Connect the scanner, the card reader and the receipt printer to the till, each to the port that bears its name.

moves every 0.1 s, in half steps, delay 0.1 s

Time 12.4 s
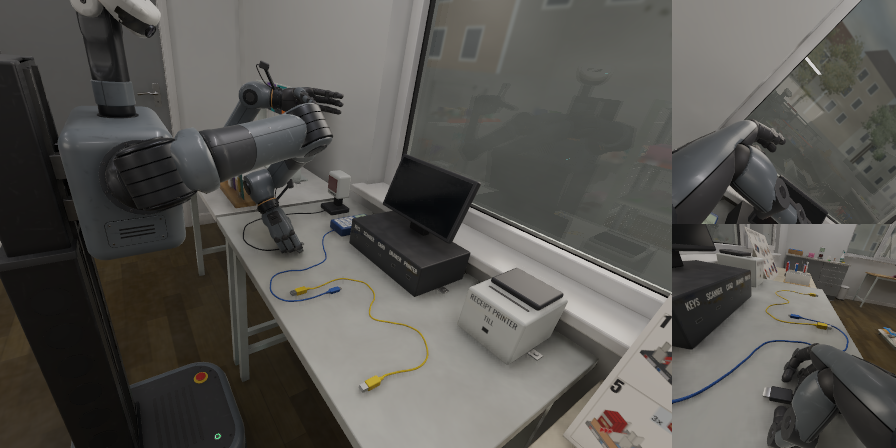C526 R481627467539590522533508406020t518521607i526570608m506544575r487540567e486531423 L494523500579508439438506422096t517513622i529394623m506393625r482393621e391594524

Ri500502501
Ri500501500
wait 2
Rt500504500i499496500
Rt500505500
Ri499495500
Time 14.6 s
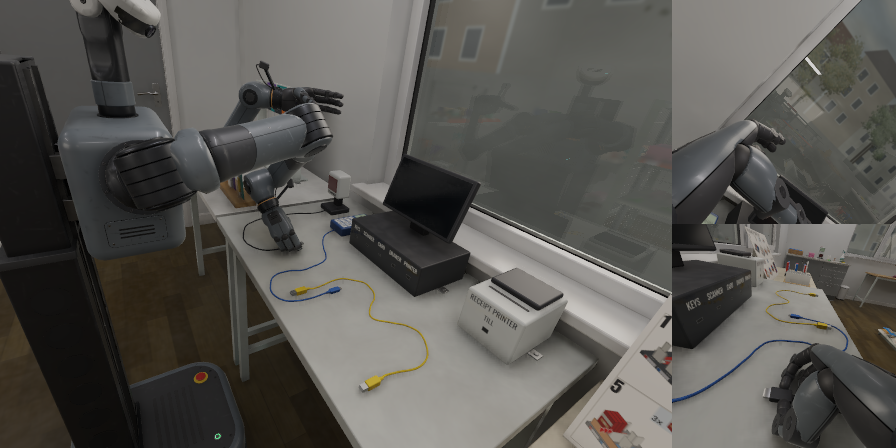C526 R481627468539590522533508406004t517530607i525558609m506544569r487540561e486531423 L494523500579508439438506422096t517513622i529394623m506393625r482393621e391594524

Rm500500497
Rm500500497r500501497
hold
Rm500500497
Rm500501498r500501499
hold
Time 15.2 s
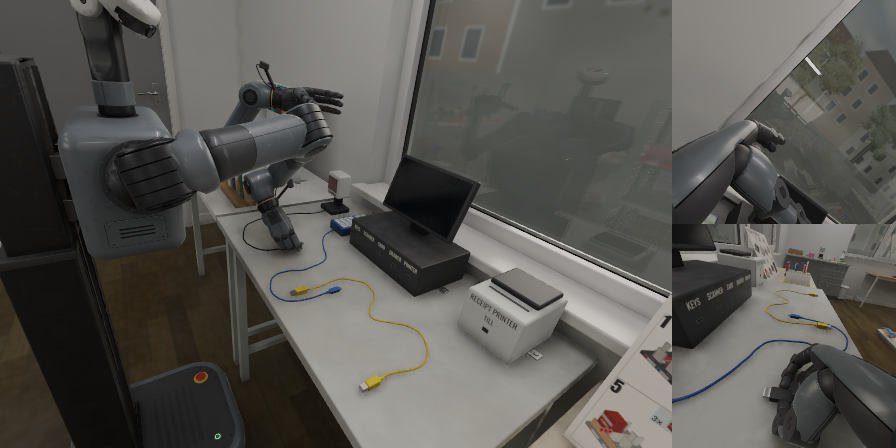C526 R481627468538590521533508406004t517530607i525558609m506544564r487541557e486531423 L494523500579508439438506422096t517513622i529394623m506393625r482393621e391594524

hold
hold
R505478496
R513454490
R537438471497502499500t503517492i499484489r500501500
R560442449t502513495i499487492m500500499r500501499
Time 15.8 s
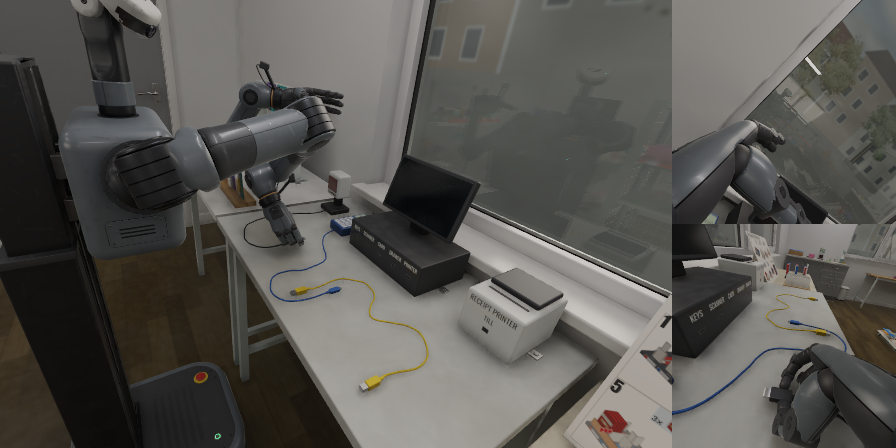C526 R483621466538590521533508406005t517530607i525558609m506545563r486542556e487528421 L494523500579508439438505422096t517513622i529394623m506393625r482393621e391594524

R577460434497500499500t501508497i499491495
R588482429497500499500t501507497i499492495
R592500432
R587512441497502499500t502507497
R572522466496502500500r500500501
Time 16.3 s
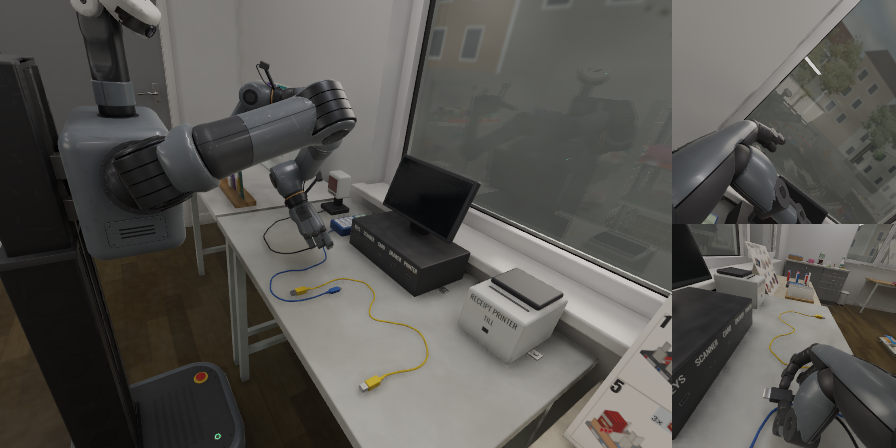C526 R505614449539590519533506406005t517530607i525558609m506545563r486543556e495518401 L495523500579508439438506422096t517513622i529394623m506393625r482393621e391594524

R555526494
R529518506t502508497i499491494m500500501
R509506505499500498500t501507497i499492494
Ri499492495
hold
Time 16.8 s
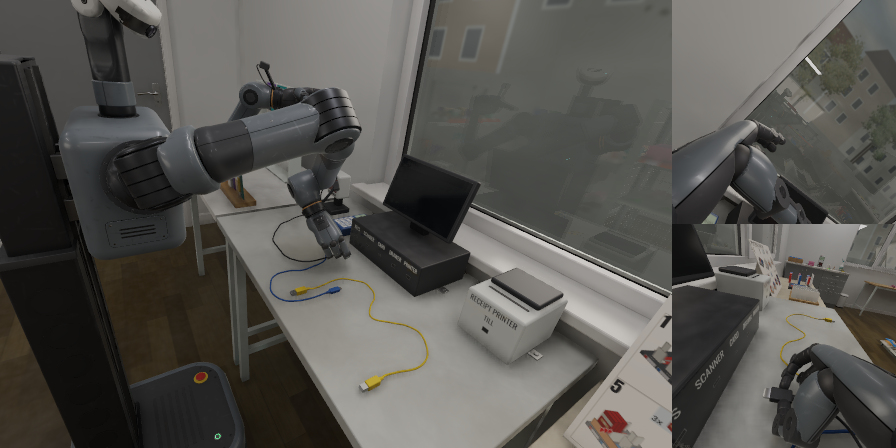C526 R515618446539590517532504405005t517530607i525558609m506545563r486543557e498521397 L495523500579508439438505422096t517513622i529394623m506393625r482393621e391594524

Rt502507497
hold
R510500506
R530500517
R545500525
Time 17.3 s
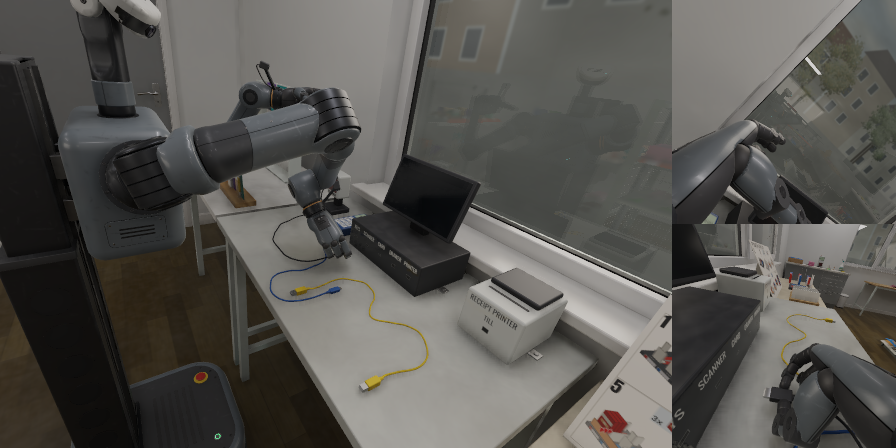C526 R516618447540590517532504405005t517530607i525558609m506545563r486543557e498521398 L494523500579508439438506422096t517513622i529394623m506393625r482393621e391594524

R550500527
R545500525
R534498519
R520498510
hold
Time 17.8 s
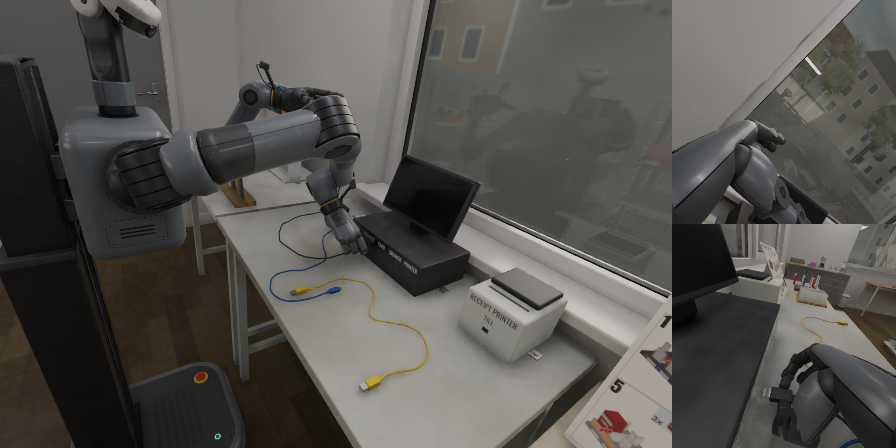C526 R528618453539590517532504405005t517530607i525558609m506545563r486543557e498524400 L495523500579508439438505422096t517513622i529394623m506393625r482393621e391594524

hold
R500500500
hold
R501500502499502498500
R501500502
R503500501
R504500503
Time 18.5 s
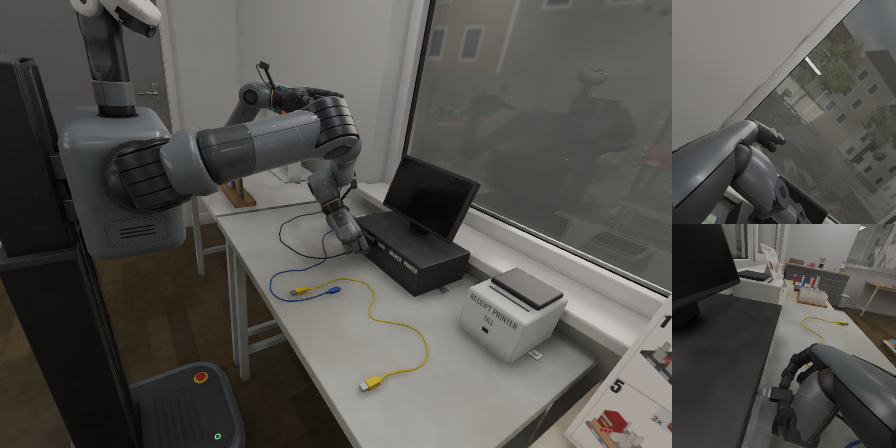C526 R528618454540590516531503405005t517530607i525558609m506545563r486543557e498525401 L495523500579508439438506422096t517513622i529394623m506393625r482393621e391594524

R504500503
R504498503
R506498504
R508498503t501508497i499491494
R508500503t502510496i499489493
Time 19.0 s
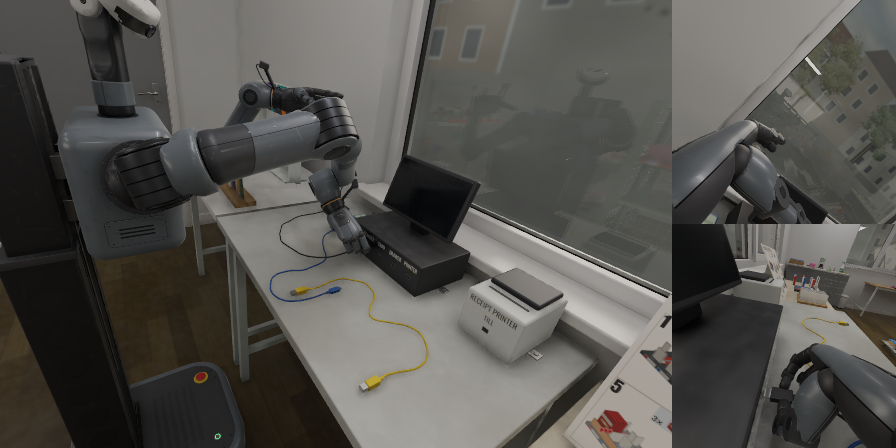C526 R529618455540590516531503405005t517530607i525558609m506545563r486543557e498525401 L494523500579508439438506422096t517513622i529394623m506393625r482393621e391594524

R509500505t503512495i499487492
R510500506t505514494i499486490
R512500506t506516493i499484489
R500500500t506518492i499482488
hold
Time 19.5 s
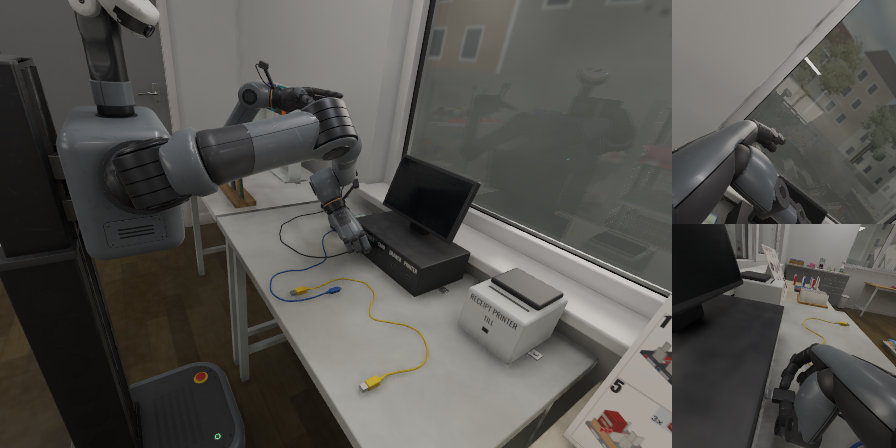C526 R530618455540590516531503405004t515531607i525558608m506545563r486543557e498526402 L494523500579508439438506422096t517513622i529394623m506393625r482393621e391594524

R500502500
hold
hold
R500500500
R496500497t505514493i499486490m500501499r500500499
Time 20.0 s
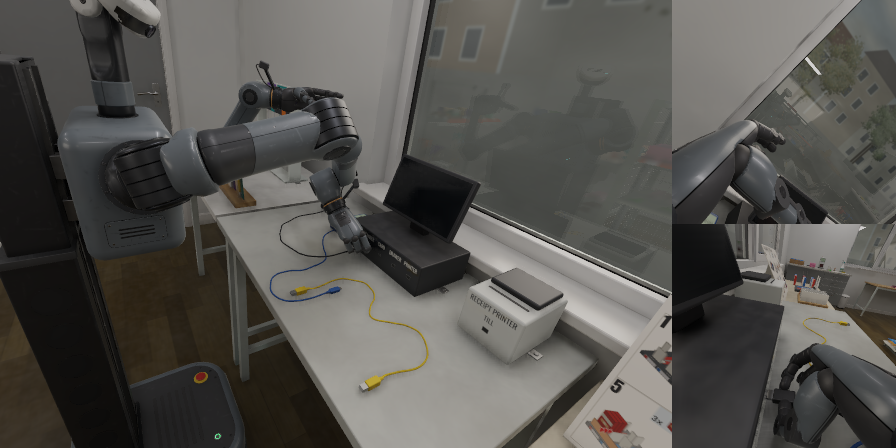C526 R530618455540590516531503405005t516530607i525557609m506545563r486543557e498526402 L494523500579508439438506422096t517513622i529394623m506393625r482393621e391594524

R490500494t504510496i499490493m500501498r500501498
R488500493t504507497i499492495
Rm500499500r500499500
Rr500499501
hold
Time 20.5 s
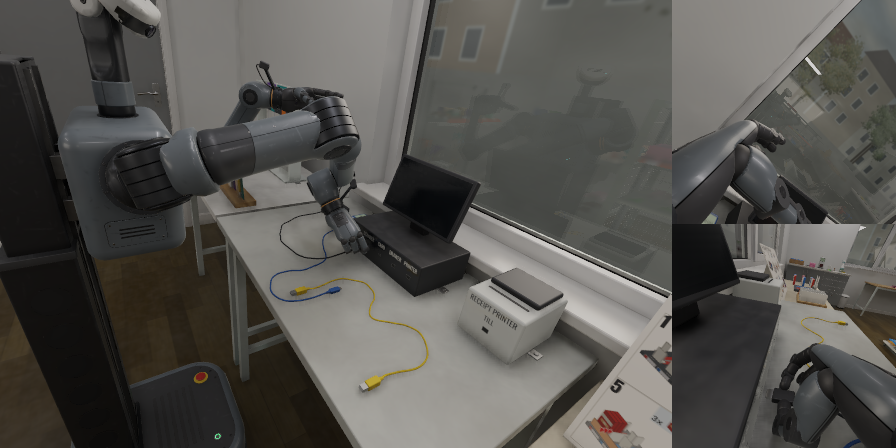C526 R528618454540590516531503405005t517530607i525557609m506546562r486543555e498525401 L494523500579508439438506422096t517513622i529394623m506393625r482393621e391594524

hold
hold
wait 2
R502498499500498500500
R502498499500496500500
R502498499500496500500
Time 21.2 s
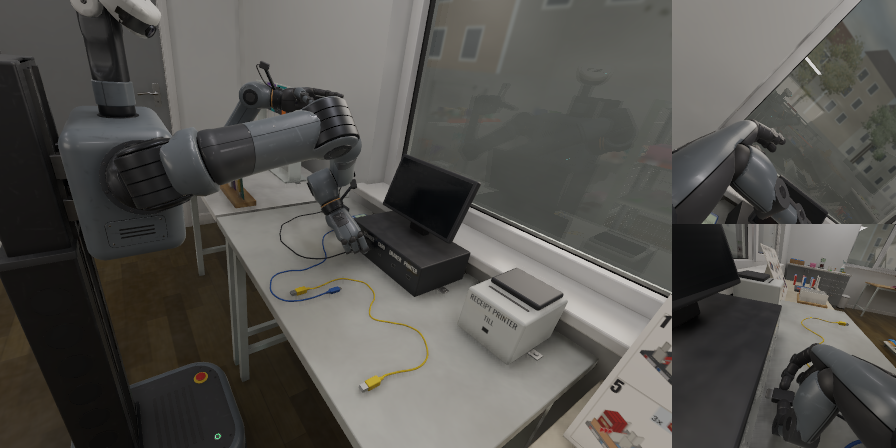C526 R528618454540590517532503405005t517530607i525558609m506545562r486543556e498525401 L495523500579508439438505422096t517513622i529394623m506393625r482393621e391594524

R502498499501494502500
R504498500
R505498502500498500500
R505500502
R504500503
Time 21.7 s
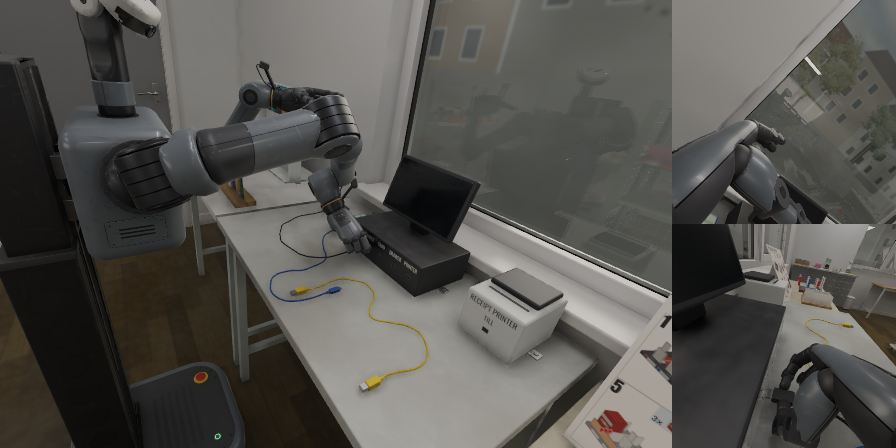C526 R529618454539590518535503406005t517530607i525558609m506545562r486543556e498524400 L495523500579508439438506422096t517513622i529394623m506393625r482393621e391594524

R504500503
R504500503
R505500502
R506500504t502509496m500500501
R507500506t503511495i499489493
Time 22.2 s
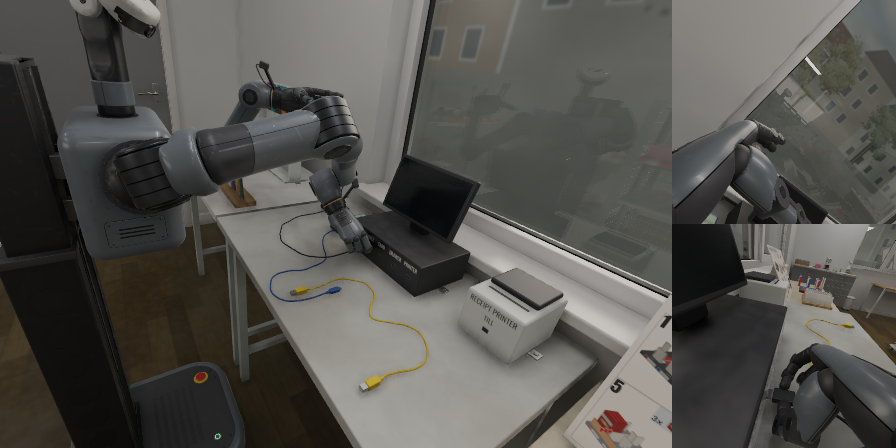C526 R530618454539590518535503406005t517530607i525558609m506545562r486543556e498525400 L494523500579508439438506422096t517513622i529394623m506393625r482393621e391594524

R509500505t503513495i499487492
R510500506t504515494i499486491
R500502500t505518492i499483488
R500502500t506518491i499482488
R500500500t506521490i499480487
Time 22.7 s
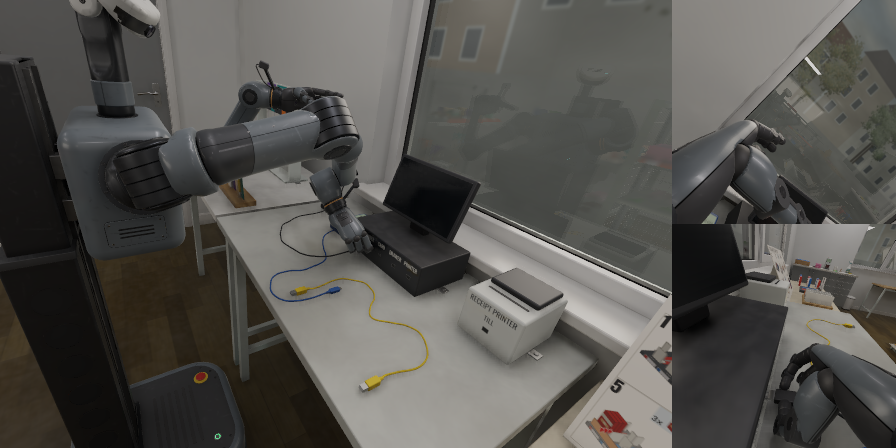C526 R530618455539590518535503406004t516530607i525558609m506545563r486543556e498525400 L494523500579508439438506422096t517513622i529394623m506393625r482393621e391594524

hold
hold
hold
R487500491t506519490i499481486
R471500481503500501500t505515493i499484489m500501499
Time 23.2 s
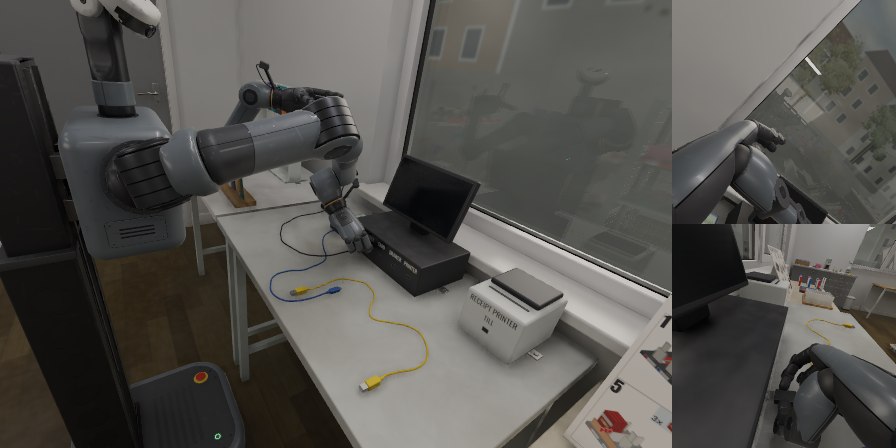C526 R530618455539590518535503406004t516531608i525557610m506545563r486543556e498525400 L494523500579508439438506422096t517513622i529394623m506393625r482393621e391594524

R457502474t504510496i499488493r500501499
R449504471503502501500i499489493
R446514475503506501500
R453522480504506500500r500500501
R470530488503504501500
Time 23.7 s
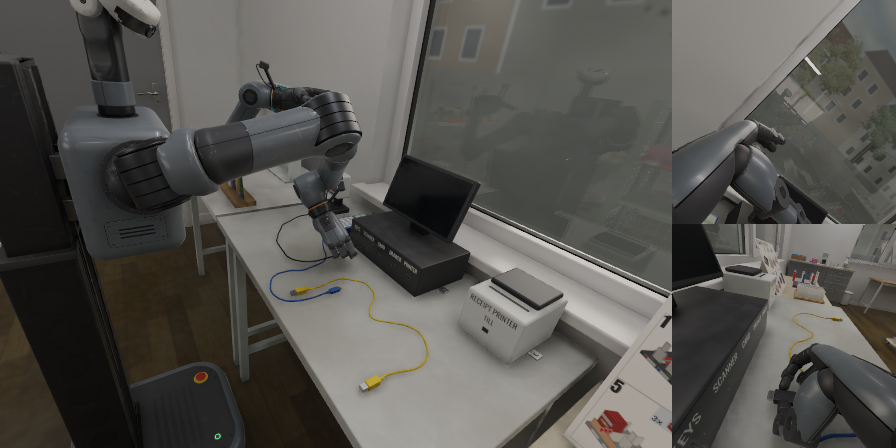C526 R518620448539590520533506406005t516530608i525557610m506546562r486544555e498523397 L494523500579508439438506422096t517513622i529394623m506393625r482393621e391594524

R486530493
R496518497501500502500
hold
R500500500
hold
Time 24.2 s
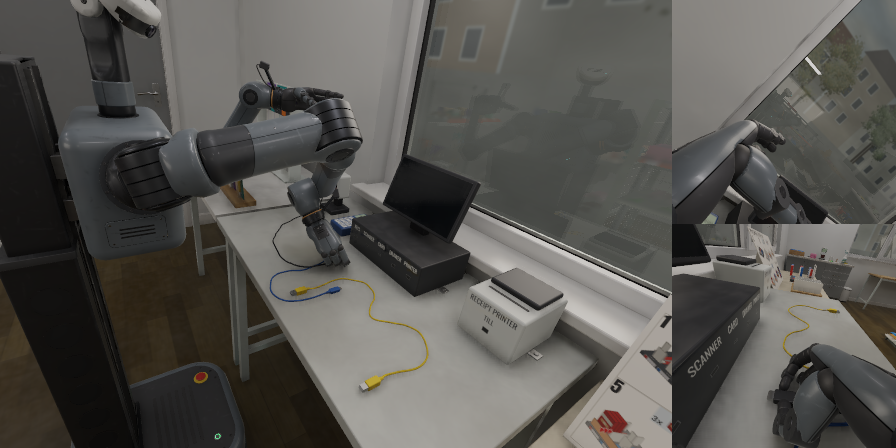C526 R515625447539590521532508406005t516530608i525557610m506546562r486544556e499525397 L495523500579508439438506422096t517513622i529394623m506393625r482393621e391594524

hold
R500504500
R500508500
R500510500
R500510500
R499500498t503512495i499488492m500499501
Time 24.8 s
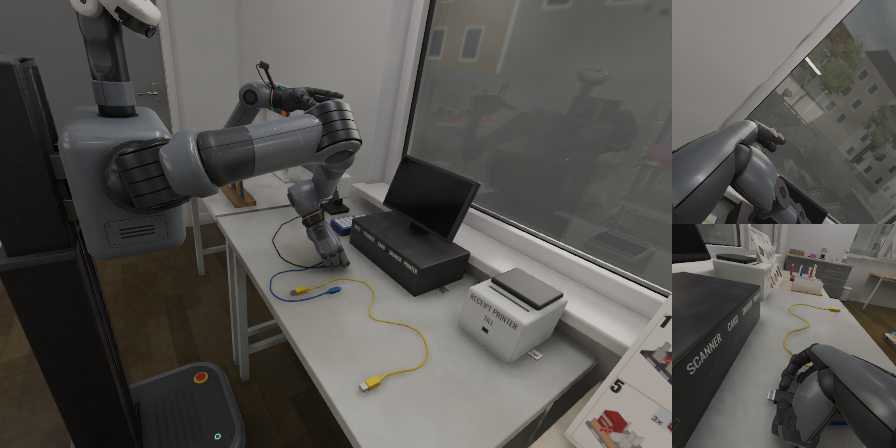C526 R515626447539590521532508406005t518530608i525557609m506546562r486544556e499526398 L494523500579508439438506422096t517513622i529394623m506393625r482393621e391594524

Ri499487492
R500500500
R500502500
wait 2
Rt501508496i499492495
Rt500502499i500498499
Rt500499500i500501500
Rt500498500i500502500
Rt500497500i500503500
Rt500497500i500503500
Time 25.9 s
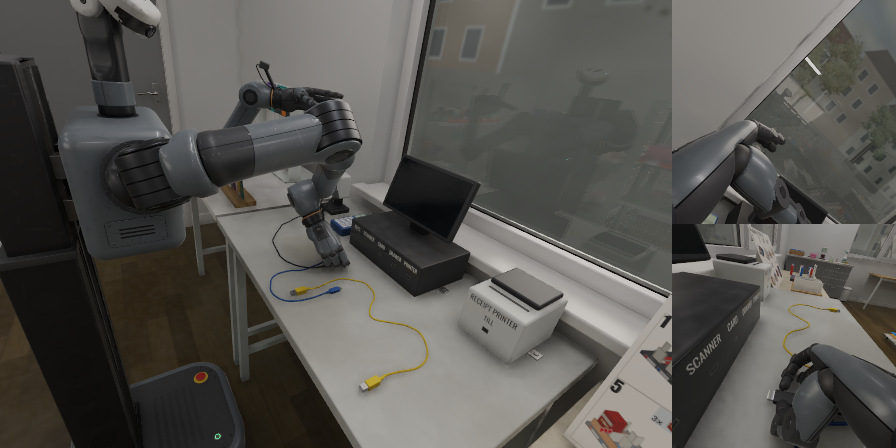C526 R515626447539590521532508406007t518529608i525558609m506545563r486544556e499526398 L494523500579508439438506422096t517513622i529394623m506393625r482393621e391594524

Rt500494500i501509500m500499503r500499502
Ri501509500m500499507r500498506
Rt500498500m500498507r500497506
Rm500500506r500498507
Rm500500505r500499505
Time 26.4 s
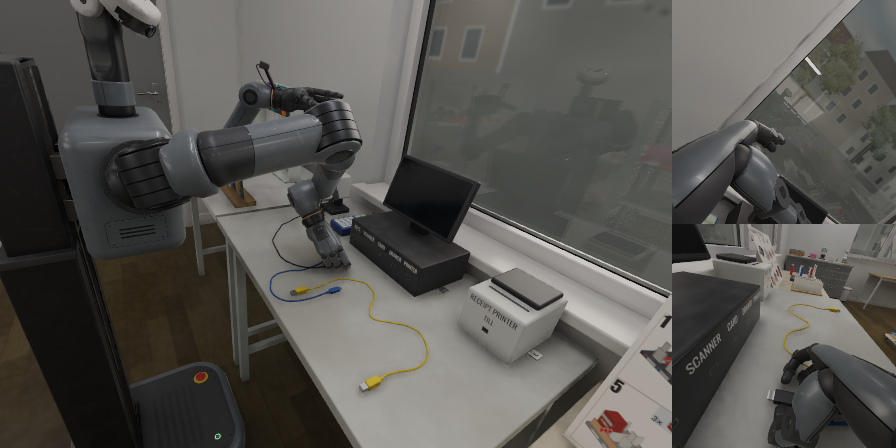C526 R515626447539590521532508406016t518523608i526568609m506543570r487541562e499526398 L494523500579508439438506422096t517513622i529394623m506393625r482393621e391594524

Rt499501500m500501504
hold
Rr500500501
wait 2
R496500497500502500500
R494502496
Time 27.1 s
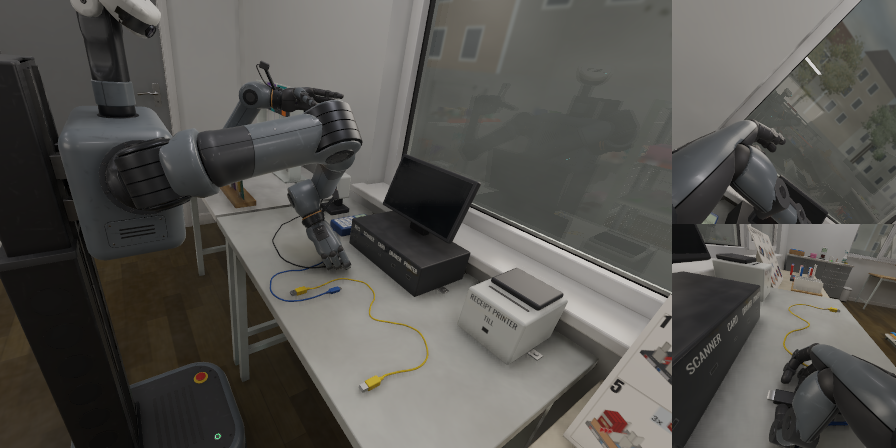C526 R515626447539590521532508406016t517524608i526569609m506544575r487540567e499526398 L494523500579508439438506422096t517513622i529394623m506393625r482393621e391594524

R491502495499502498500
R492502497
R497502499
R500504500
R500506500
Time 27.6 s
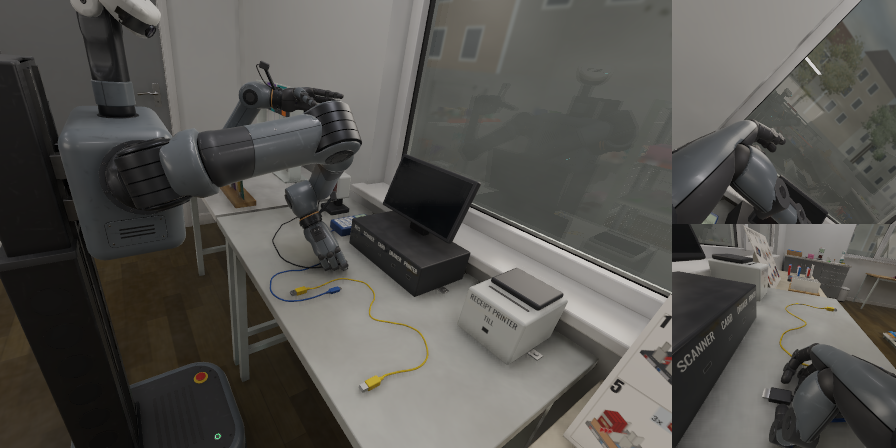C526 R514626446540590520531507405016t517524608i526569609m506544575r487540567e499526399 L494523500579508439438506422096t517513622i529394623m506393625r482393621e391594524

R499506498
R500500500
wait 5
Rt500501500i500499500
Rt500505500i499495500
R499502498
Ri499495500
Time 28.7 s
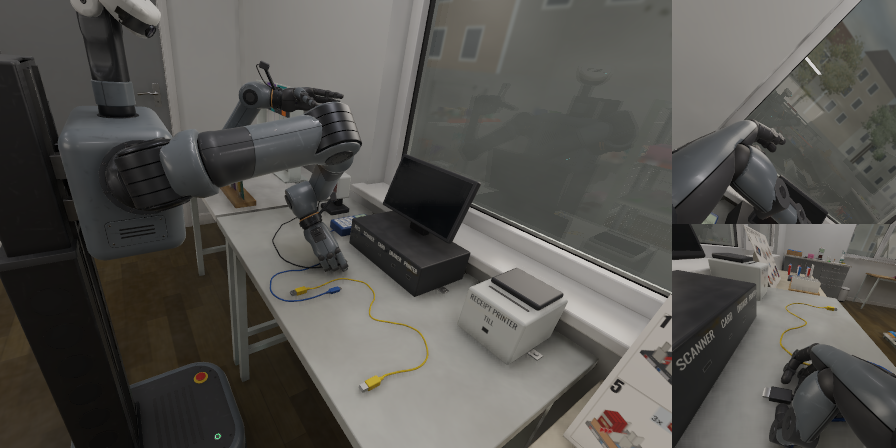C526 R514627446540590520531507405014t517525607i526567609m506544575r487540567e499527399 L494523500579508439438506422096t517513622i529394623m506393625r482393621e391594524

Ri500495500
R502504499i500495500
Rt500502500i500495500
Rt500503501i500495500
R500502500t501504499i500496498m500500499r500500499
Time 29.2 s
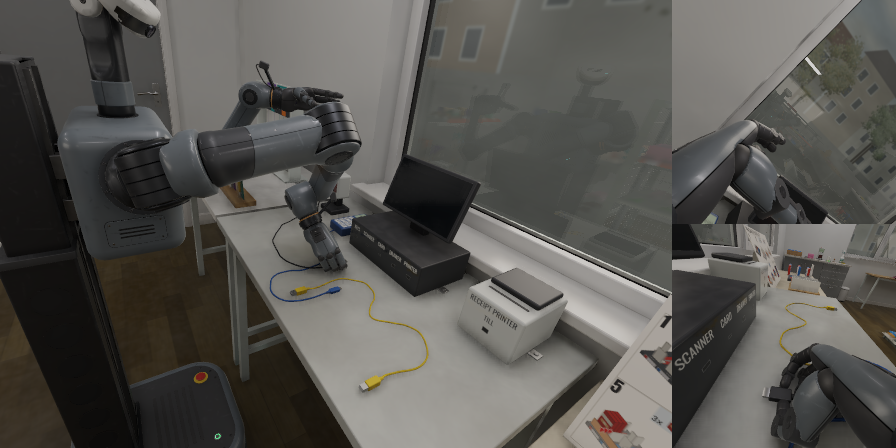C526 R514627446540589520531507405006t517529607i525560609m506544575r487540567e499527399 L494523500579508439438506422096t517513622i529394623m506393625r482393621e391594524

Rt501511495i499489493m500500497r500500497
Rt503518491i499483488
Rt502517492i499484489m500500497r500500497
Rt503518491i499483488m500500497r500500497
Rm500500497r500500497
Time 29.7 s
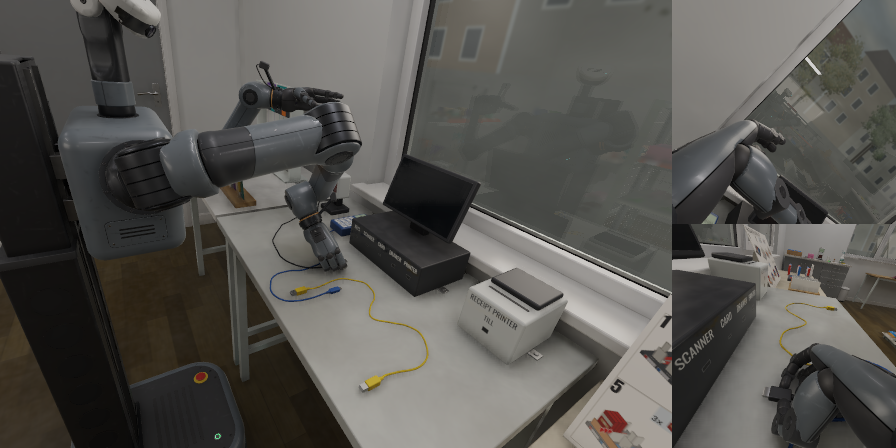C526 R514627446540590520531507405004t518531607i525558609m506544572r487540564e499527399 L494523500579508439438506422096t517513622i529394623m506393625r482393621e391594524

Rm500500497r500500497
Rm500500497r500500497
R500490500498500501500
R502472499497500499500m500500497r500501498
R502460499495498498500t502515493i499485490m500500497r500501498
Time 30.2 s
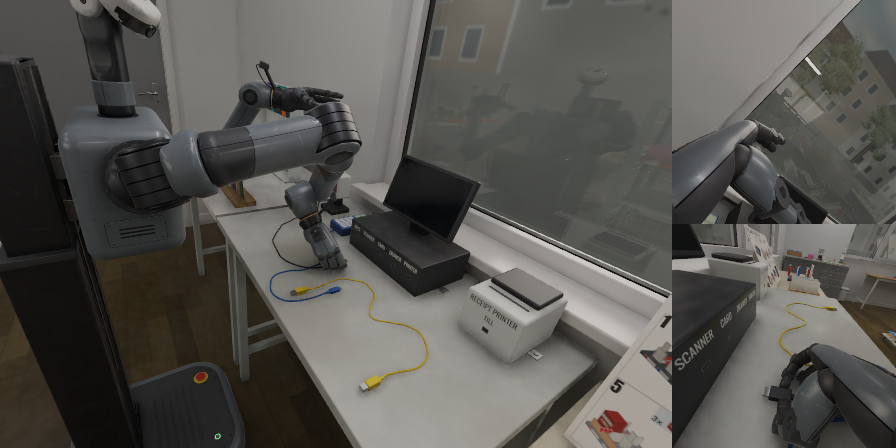C526 R514626446540590519531507405004t518531607i525558609m506544567r487540559e499527399 L494523500579508439438506422096t517513622i529394623m506393625r482393621e391594524

R503458496494496501500t501511495i499489492r500501498
R503470496t501506497i500492495m500500497r500501498
R501488497498498501500m500501498r500501499
Rr500501499
Rm500501500r500501500
